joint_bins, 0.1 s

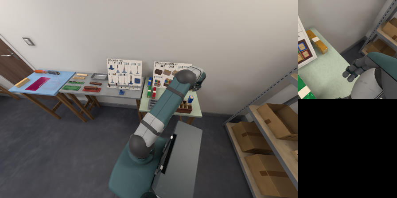R joints 105 53 69 34 45, -90 -679 188, 43 -4 -90, -75 -58 -33, 47, tips 15 15 125, 23 78 125, 6 78 125. Torso joints 708. Base. Head -64 50. Camera -26 104 855, 28 -58 -77, -90 -44 0

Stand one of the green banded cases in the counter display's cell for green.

128 128 128 128 128 126 128 128 128 128 128 128 128 128 128 128 147 128 122 128 128
